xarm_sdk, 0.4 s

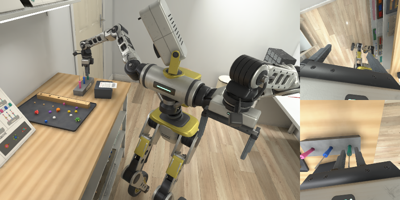R -33 -714 88, 0 0 -100, -79 -61 0, 28. L 384 348 374, 0 0 -100, 0 -100 0, 110. Base. Camera 859 404 742, -72 -46 -52, -58 81 10
right.set_servo_cartesian([-33.2, -714.5, 87.7, -179.9, 0.2, -52.3])
right.set_gripper_position(216)
left.set_servo_cartesian([384.4, 347.6, 374.1, -180.0, 0.0, 0.0])
left.set_gripper_position(850)
base.move(0.0, 0.0, 0.0)

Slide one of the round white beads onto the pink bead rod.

right.set_servo_cartesian([-33.6, -714.5, 111.7, -180.0, 0.1, -52.3])
left.set_servo_cartesian([384.4, 347.7, 373.9, -180.0, 0.0, 0.0])
base.move(-0.2, 0.0, 0.0)
